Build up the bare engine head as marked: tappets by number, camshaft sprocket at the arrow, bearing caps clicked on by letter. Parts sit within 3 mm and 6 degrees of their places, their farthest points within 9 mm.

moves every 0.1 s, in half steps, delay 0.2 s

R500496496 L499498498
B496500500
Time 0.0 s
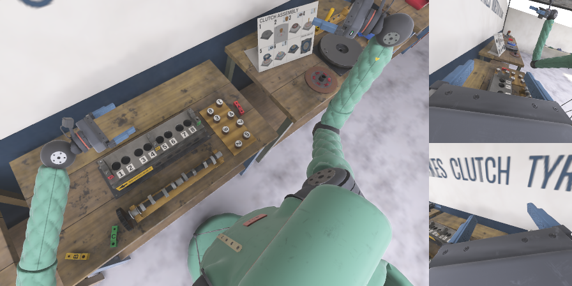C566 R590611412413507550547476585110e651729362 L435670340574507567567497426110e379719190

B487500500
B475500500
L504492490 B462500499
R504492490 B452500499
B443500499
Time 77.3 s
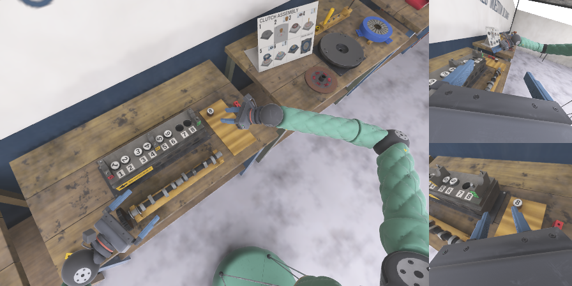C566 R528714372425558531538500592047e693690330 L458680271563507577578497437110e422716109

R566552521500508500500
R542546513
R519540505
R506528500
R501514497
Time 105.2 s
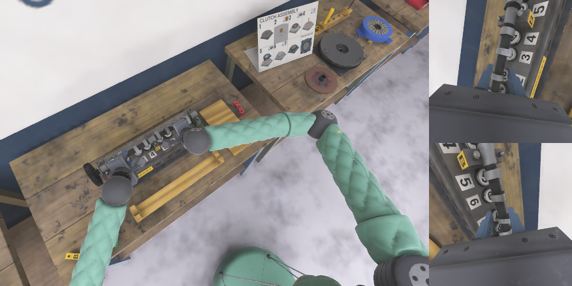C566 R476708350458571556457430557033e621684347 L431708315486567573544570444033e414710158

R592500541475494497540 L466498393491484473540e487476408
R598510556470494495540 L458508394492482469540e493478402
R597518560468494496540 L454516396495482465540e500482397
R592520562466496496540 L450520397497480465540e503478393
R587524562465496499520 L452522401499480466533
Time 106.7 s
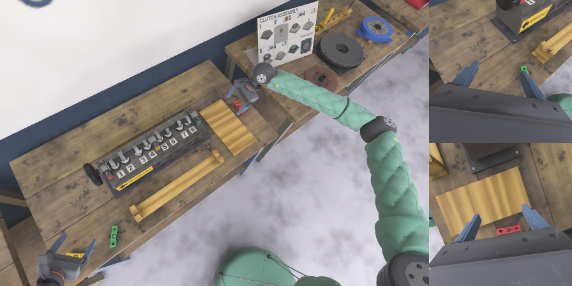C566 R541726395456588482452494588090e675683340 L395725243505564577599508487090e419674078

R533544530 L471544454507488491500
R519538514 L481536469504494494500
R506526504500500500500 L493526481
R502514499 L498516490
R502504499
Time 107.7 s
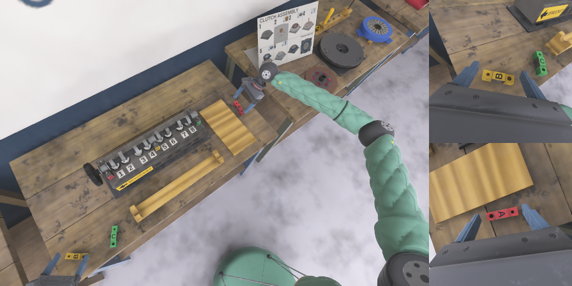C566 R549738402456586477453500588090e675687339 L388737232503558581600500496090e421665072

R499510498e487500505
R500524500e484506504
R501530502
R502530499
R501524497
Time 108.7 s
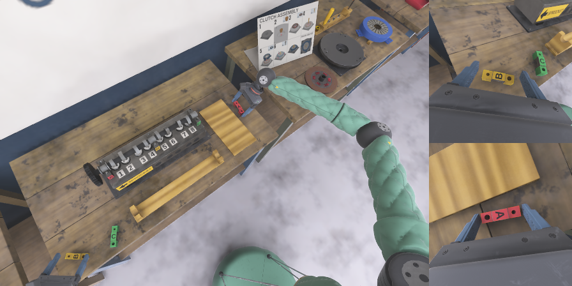C566 R548747402456586477453500588090e674689339 L388737232503558581600500496090e421665072

R502496499500500500473
hold
hold
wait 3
R502488499
R501474497
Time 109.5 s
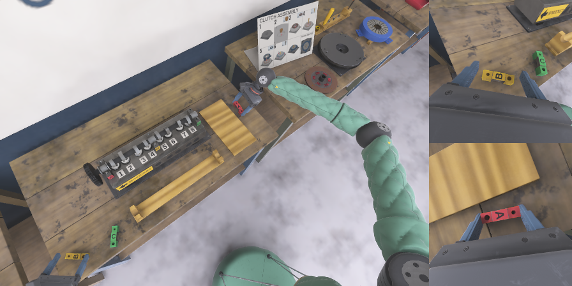C566 R548747402456587476453500588076e674689339 L388737232503559581600500496090e421665072

R495444493
R487420488
R470404478
R454406467500498500500
R437412454
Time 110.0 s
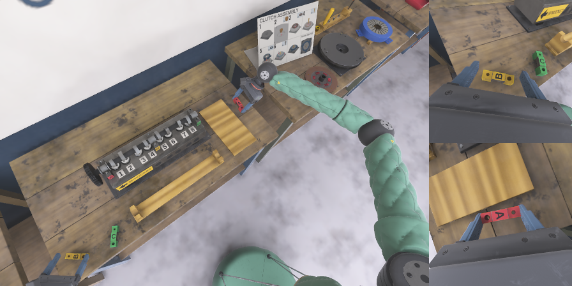C566 R546735400456587477453500588076e675686340 L388737232503559581600500496090e421665072

R428420449500496500500
R423432447
R419438442498496501500
R415446439
R415454439501496502500
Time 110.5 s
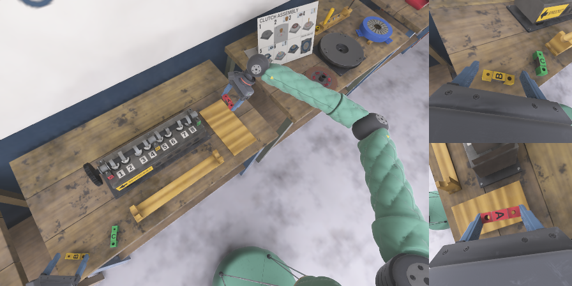C566 R526713386457587475451500587076e663681345 L388737232503559581600500496090e421665072

R413458438501496502500
R412462436
R410464437500496500500e412494511
R409468435e409490510
R410472437501496502500
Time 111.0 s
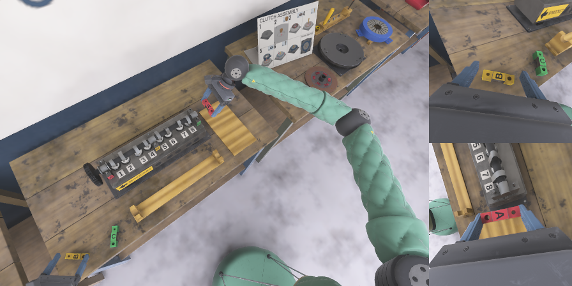C566 R505704372457587474449500586076e649680347 L388737232503559581600500496090e421665072

R409474435
R407476434498496501500
R409478435
R409482435500498500500
R407482434501498502500
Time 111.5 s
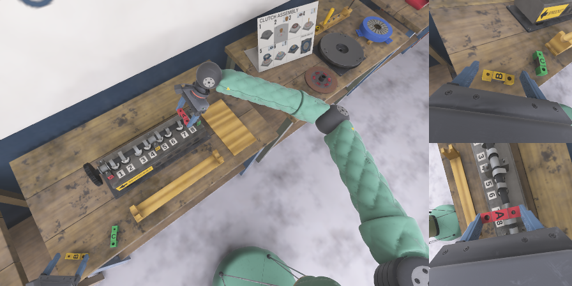C566 R477698354458587472446501584076e622678349 L388737232503559581600500496090e421665072

R407484434501496502500
R409488433501496502500
R407490434
R407490434501498502500
R407494434500496500500
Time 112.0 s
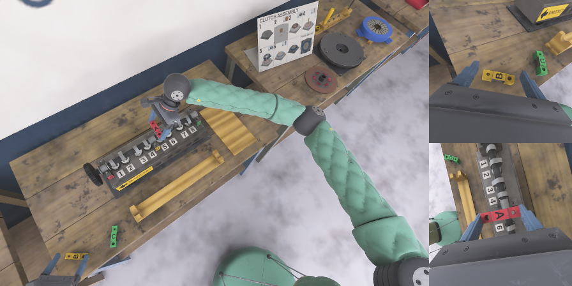C566 R455695338459587471443500582076e603677346 L388737232503559581600500496090e421665072

R409498435500496500500
R409500435
R407502434501498502500
R409506435501498502500
R413514438501498502500
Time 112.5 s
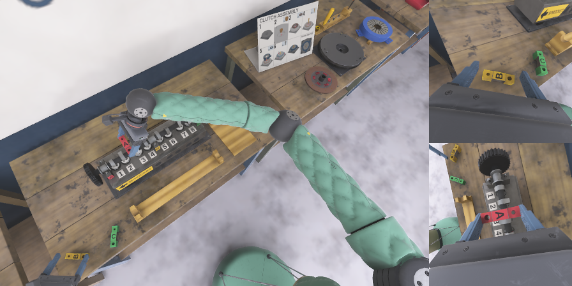C566 R430695321460587470441501581076e578674339 L388737232503559581600500496090e421665072

R425520446
R442526458
R466532475
R487534488
R501526497
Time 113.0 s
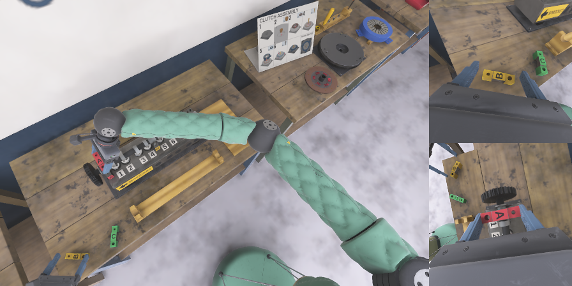C566 R409701308460587470440500580076e558674328 L388737232503558581600500496090e421665072

R504512499
R502502499
hold
hold
hold
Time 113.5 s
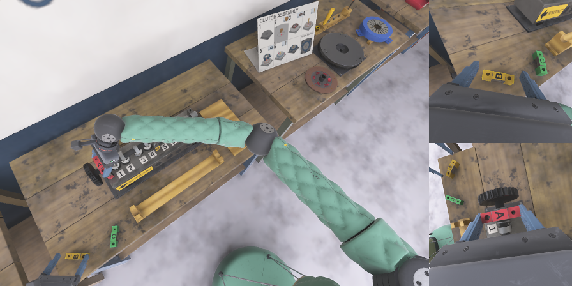C566 R408707307460587470440500580076e556677326 L388737232503558581600500496090e421664072

R504496500
R504500500
R504504500500498500500
R504506500
R504508500
R504508499
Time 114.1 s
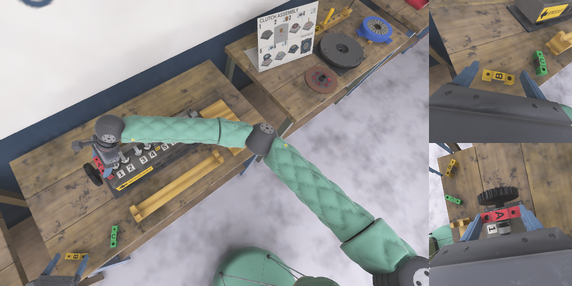C566 R408708307460587470440500580076e557678326 L388737232503558581600500496090e421665072

R504508499
R504508499
R502510499
R502508499
R502506499
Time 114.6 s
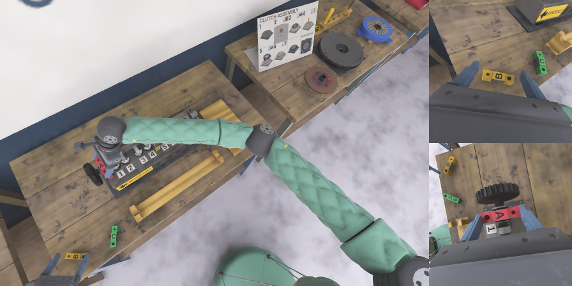C566 R409710307460587470440500580076e557679326 L388737232503558581600500496090e421665072

R501512497
R501516497
R499520498
R499524496
R499528496
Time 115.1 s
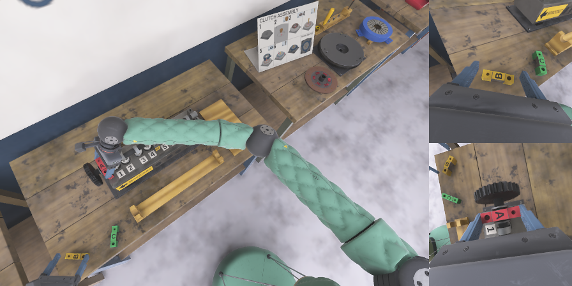C566 R409711307459586470440499580076e557680326 L388737232503558581600500496090e421665072

hold
hold
R499532496
R499538496
R496542495
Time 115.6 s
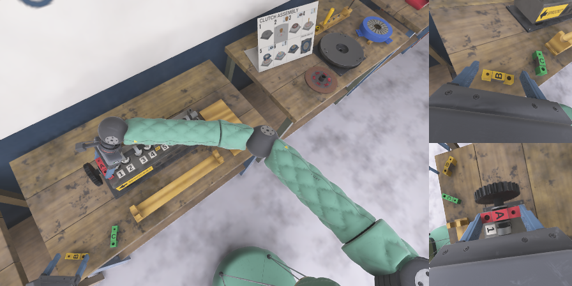C566 R409711307459586470440500580076e557680325 L388737232503558581600500496090e421666072

R496548495
hold
hold
R496550495
R496550495502498495500
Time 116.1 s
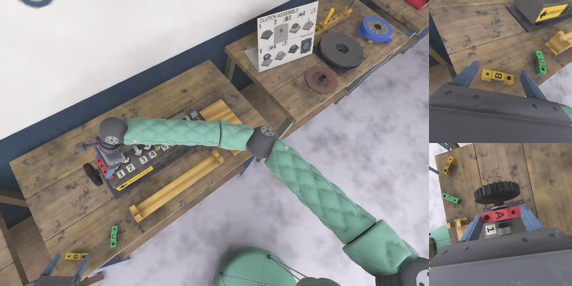C566 R409711307459586469440500580076e556680325 L388737232503558581600500496090e421667073

R496548495
R496546495
R496544495
hold
hold
R496548495502500495510
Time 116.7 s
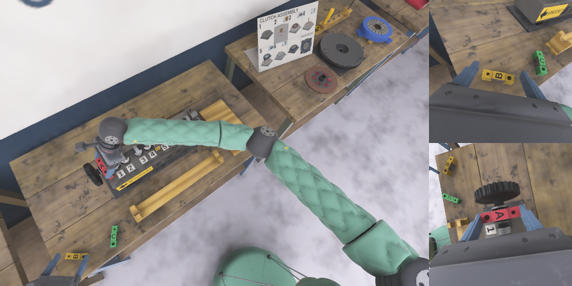C566 R409711307459586469440500580076e556680325 L388737232503558581600500496090e421667073

R496550495502500495507
hold
L502496499
hold
hold
hold
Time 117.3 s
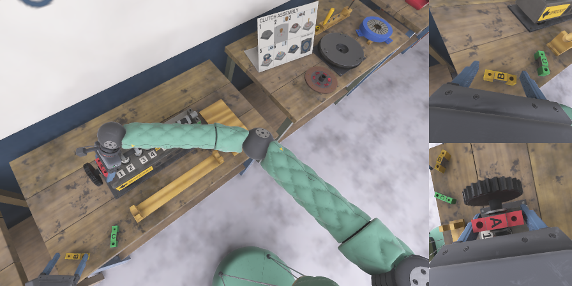C566 R407719306461587470440501580083e556682324 L387737232503558581600499496090e421665072

hold
hold
hold
hold
hold
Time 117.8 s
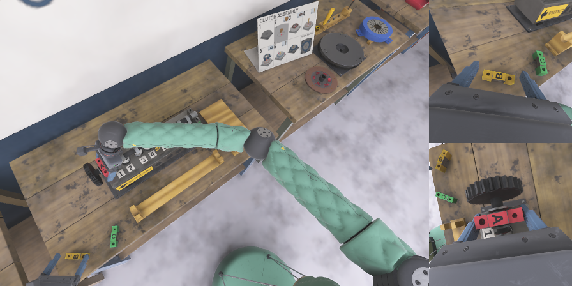C566 R408718307462587470440501580083e556682324 L388737232503558581600500496090e421665072

hold
L504504499
L504510500
L504522500
L503530501
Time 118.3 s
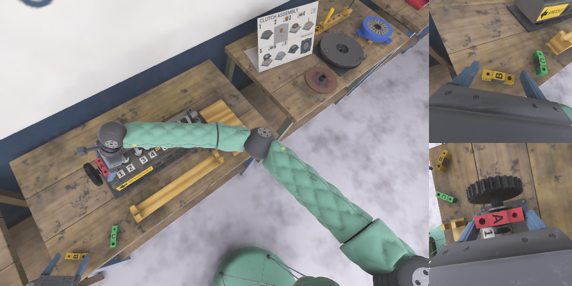C566 R408718307461587470440501580083e556682324 L388738232503558581600500496090e421666072

L502532499
L502524499
L504512499
L504506499
hold
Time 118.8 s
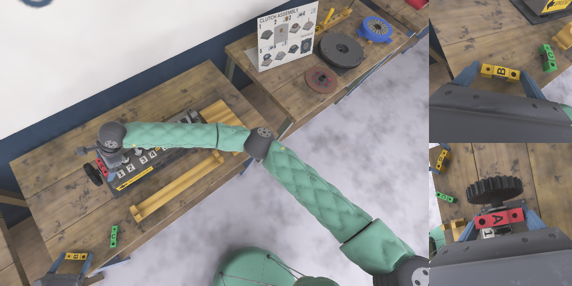C566 R408718307461587470440501580083e556682324 L388746233503558581600500496090e422672073

hold
L502496499500498500473
hold
hold
hold
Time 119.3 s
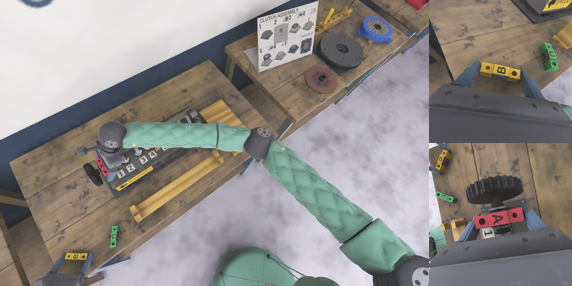C566 R408718307461587470440501580083e556682324 L388746233503558581600499497077e422672073

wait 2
R502486499 L502488499
R502474499 L504474500
R504456499 L507448508501502502500
R506444500 L513426516501506502500
R515432505501500502500 L522410534500510500500
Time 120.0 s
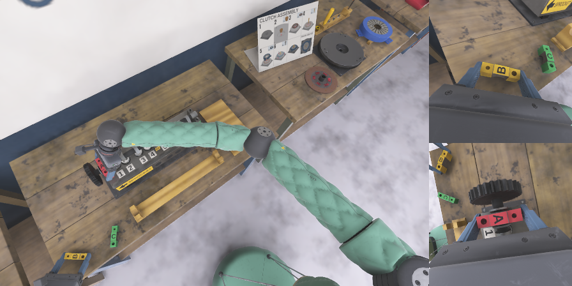C566 R408714306461587470440501580083e556680325 L389742233503558581600500497076e421669073

R528430510499502503500 L533410551500514500500
R553432520496506506500 L542416567500520500500
R575438530493512509507 L547424574500522500500
R591450539492514512500 L552432581500522500500
R595456539492516512500e594528540 L552438582501522502500
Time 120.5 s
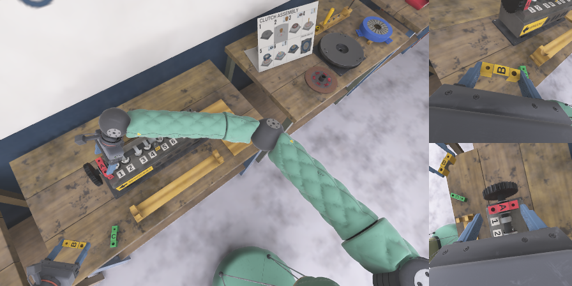C566 R415699310458586470442500582083e561675330 L396723245513559580599500484076e419674077

R598462541492516512500e598530536 L553444584502524499500
R597468539493516514500 L553450584502522499500
R601472542493516514500 L555454588500522500500
R603474543493516514500 L558454591501524502500
R599480542493516514500 L555458590500522500500
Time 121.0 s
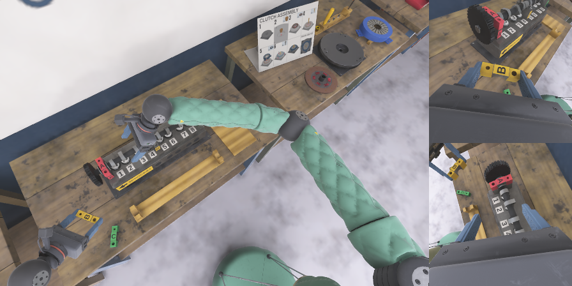C566 R443688321442577473456499590090e596681344 L411708270530559575593500463076e414698106

R601480542493518516500 L558464591500522500500
R601484542493516516500 L555466590500522500500
R601484542495516515500 L555470590502522499500e496522631
R599488542495516515500 L555474590502522499500
R599492542494516513500 L558476591501522502500
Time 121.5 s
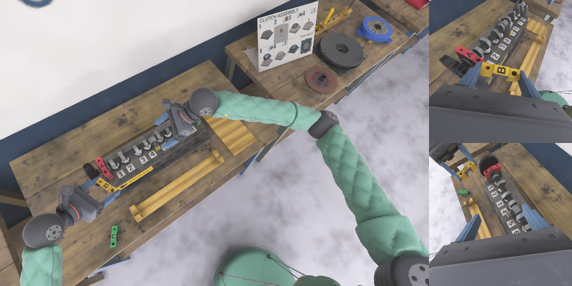C566 R469684333429567479471499596090e628686347 L425699294545558567583500444076e412706137

R592494541496512512500 L559478593501522502500
R583498536497510510500 L559482595500522500500
R564506526 L558488595500522500500
R545508516499502503500 L556494592500522500500
R527510509 L553502591500520500500
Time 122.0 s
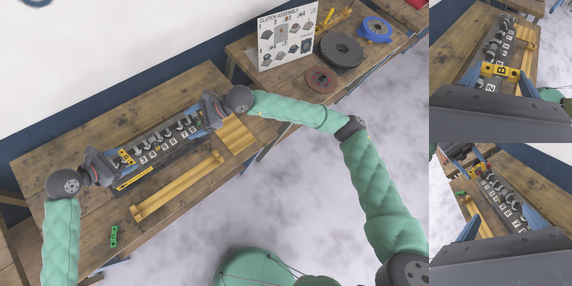C566 R490684342421560485481500598090e654689344 L440695318558559557570500429076e415708169

R514510503 L549510586502516499500
L542522572503510501500
L531532550
L517538526500500500500
L505536507500500500500
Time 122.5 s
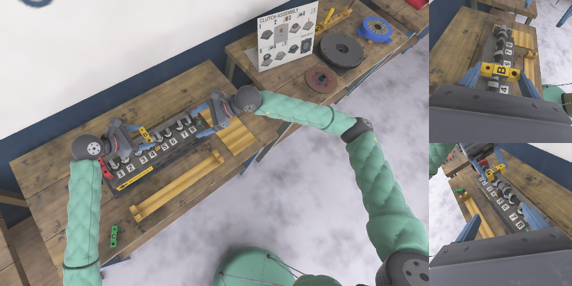C566 R494686344421559485481500598090e658690343 L452700339564559549560500420076e423709192

L500526500
L501514497
hold
hold
hold
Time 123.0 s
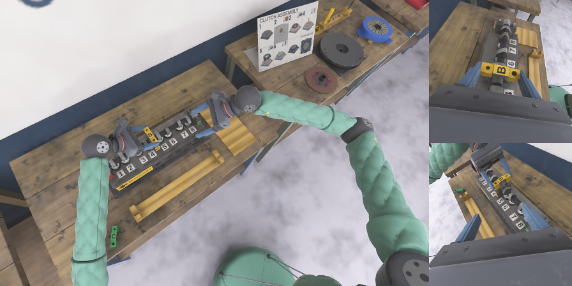C566 R494686344421559485481500598090e658690343 L453706340565559549560500420076e424712193

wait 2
R498498494 L496496495
hold
L496496495
R499496496
hold
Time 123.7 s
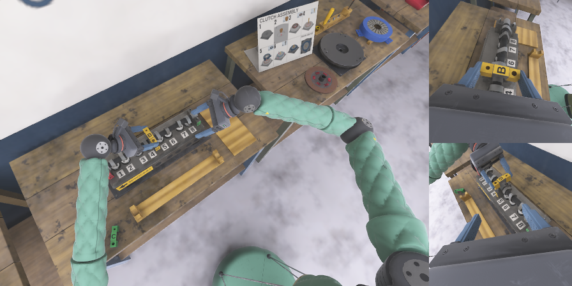C566 R494686343421559485481500598090e658690343 L452706340564559549560500420076e424712192

L501496497
L501500497
L501504497
L502508499e505500507
L502508499
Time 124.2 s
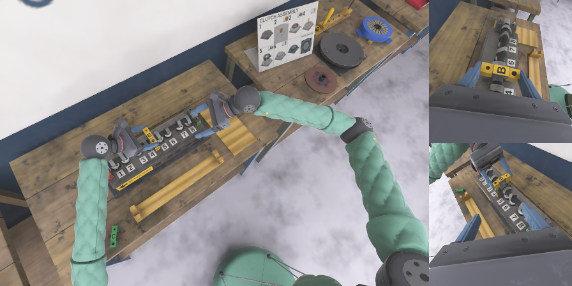C566 R494686343421559485481500598090e658690343 L452706340564559549560500420076e424712192

L501506497
L500508496
L500508496
L499510496
L499508496
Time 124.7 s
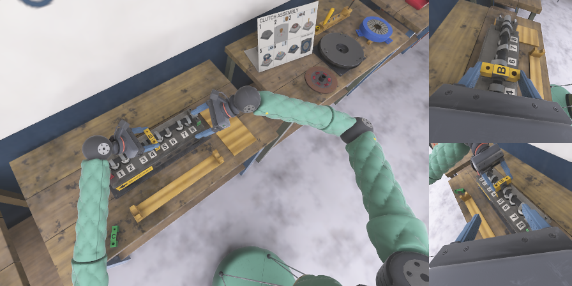C566 R494686343421559485481500598090e658690343 L452709340565558549560500420076e424712191

L499508498
L501510497
L501514497
L502518499
L502522499
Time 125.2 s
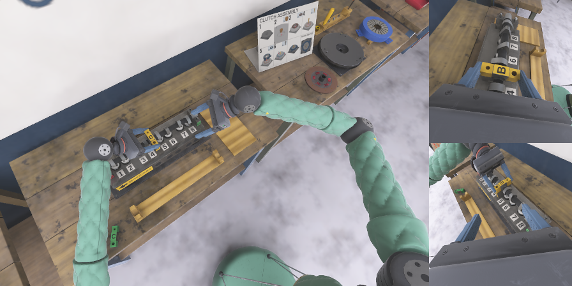C566 R494686343421559485481500598090e658690343 L452711340565558550560501420076e425713191

L502528499
hold
hold
hold
L501512497
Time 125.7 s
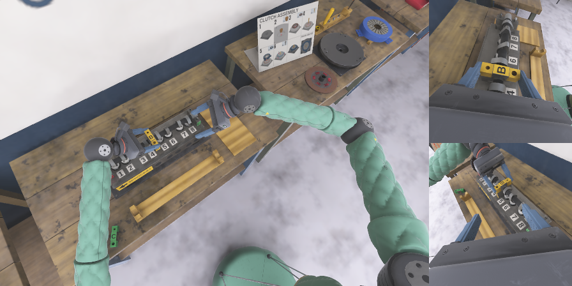C566 R494686343421559485481500598090e658690343 L452711340565557550560500420076e425714191

L501500497
L500494496
L500492496
hold
hold
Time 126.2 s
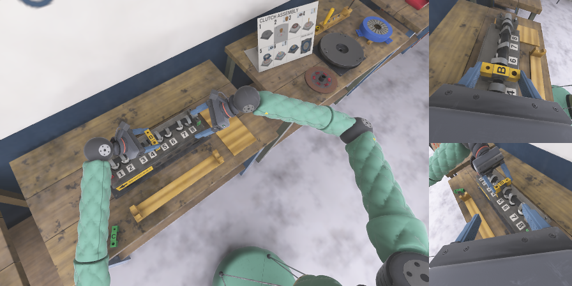C566 R493687344421559485481500598090e658690343 L452711340565558549560500420076e425714191

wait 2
L500494496499500503510
L500496496499500503507
hold
L499498496
hold
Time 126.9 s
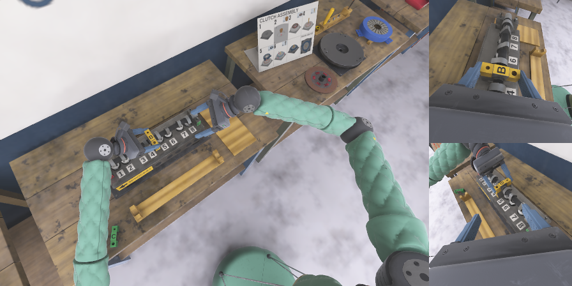C566 R494686343421559485481500598090e658690343 L452711340565558549560500420084e425713191

hold
hold
L501498497
hold
hold
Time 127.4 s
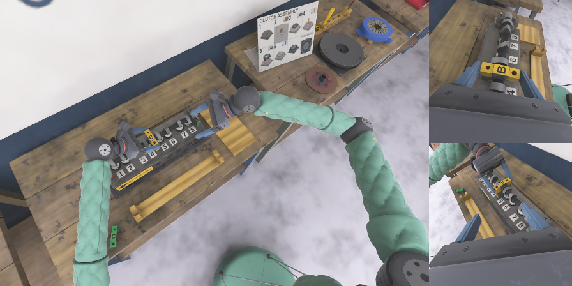C566 R494686343421559485481500598090e658690343 L452711340564559549560500420083e425713191

hold
hold
hold
L502498499
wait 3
R503490497 L499488496
R509482496502502499500 L499476496
R528474495502504499500 L497460488
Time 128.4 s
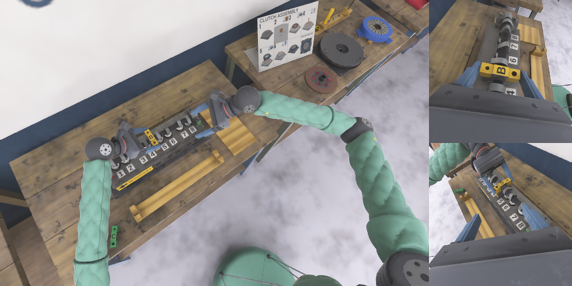C566 R494686343421559485481500598090e658689343 L453711340564559549560500420083e425713191

R550474495501506497500 L492452475
R574484496501508497500 L482454445500506500500
R583494493501510497500 L473464416500510500500
R581504491499510498500 L466484399499516498500
R566508493499508498500 L464500394501518497507
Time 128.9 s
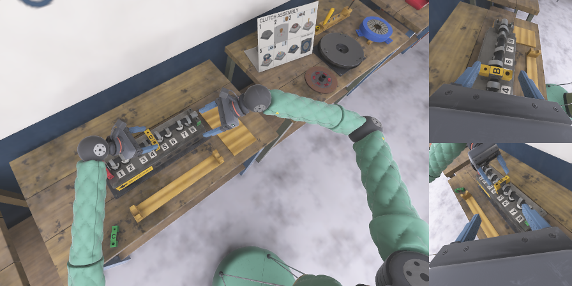C566 R503682343421560489485499599090e667686342 L451703335565559548559500420083e422710188

R549514498e546488486 L460512389499520498500e482502428
R532512498501502497500e527492491 L462516388500522500500e482500428
R517510495 L463520390500522500500e487500430
R509506496 L464526389499522498500
R503502497 L463528390499522498500
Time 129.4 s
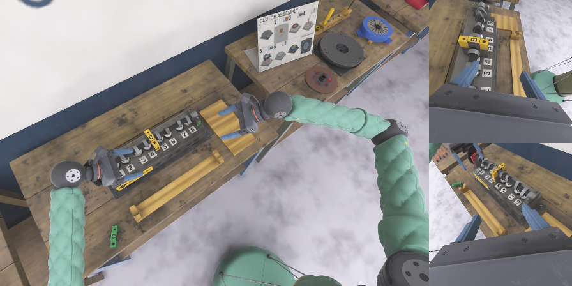C566 R519685342421561493491499600090e684682337 L442702308572559538546500411090e416710168

L464530394500522500500
R499498498 L466534393500520500500
L467538395500520500500
L465542396500520500500
L466548397497522499500
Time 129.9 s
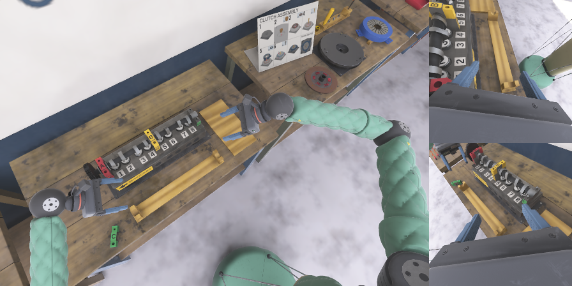C566 R520686342422562494491499600090e686682336 L432710280577559524529500404090e414710147

L468554403497520499500
L471556410500518500500
L477560425500514500500
L483558447500510500500
L492554469
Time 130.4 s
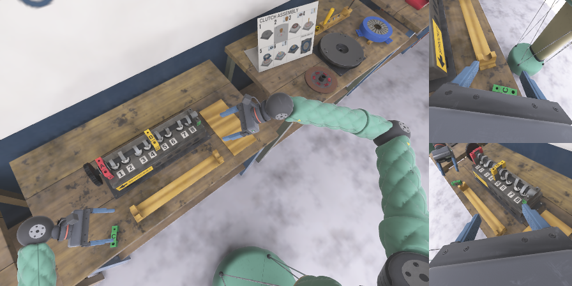C566 R520686342422562494491499600090e686682336 L422725253581558509511500401090e414709126

L497540486
L500526496
L502512499
hold
L502500499
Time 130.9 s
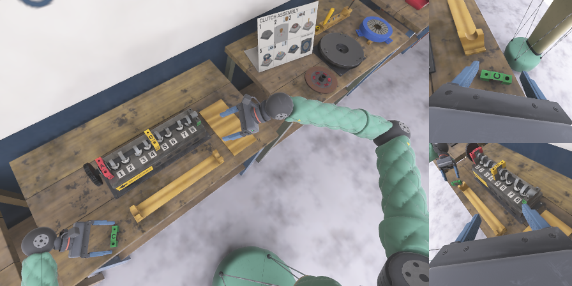C566 R520686342422562494491499600090e686682337 L420736247581558507508500400090e416710123

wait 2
L502496499
hold
R504498500 L503496501
R505498502 L504494500
hold
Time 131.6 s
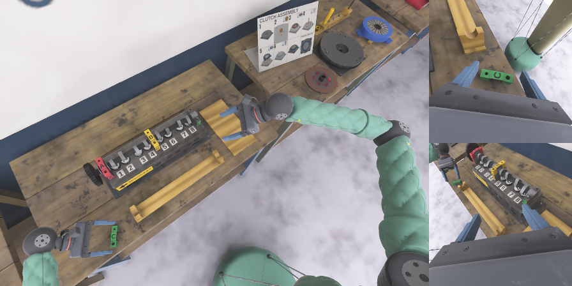C566 R520686342422562494491499600090e686682337 L421737247581558507508500400090e416711124

L502496499
hold
hold
L502502499
L503510501
L503522501
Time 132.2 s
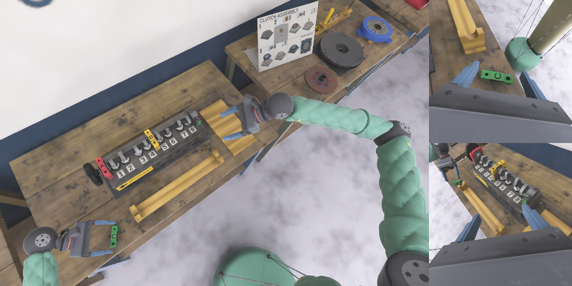C566 R520686342422562494491499600090e686682336 L421737248581558507508500400090e416711124

L502532499
L502532499
L502524499
L502516499
L502508499
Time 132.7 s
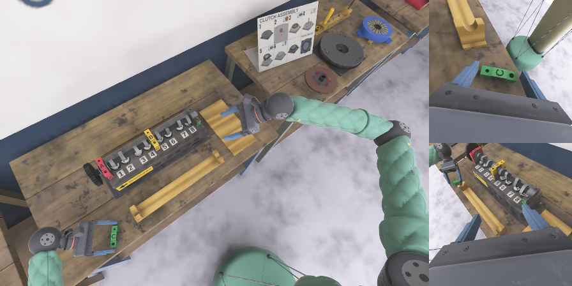C566 R520686342422562494491499600090e686682336 L421744248581558507508500400090e417713124

hold
hold
L502496499501500502473
hold
hold
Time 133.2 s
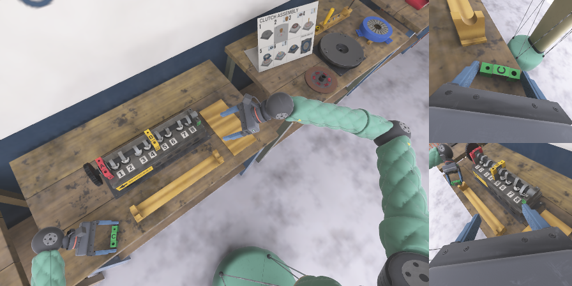C566 R520686342422562494491499600090e686682336 L421746248581558507508500400090e417714124

L501498497
hold
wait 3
L502488499
L503476501
L509450512
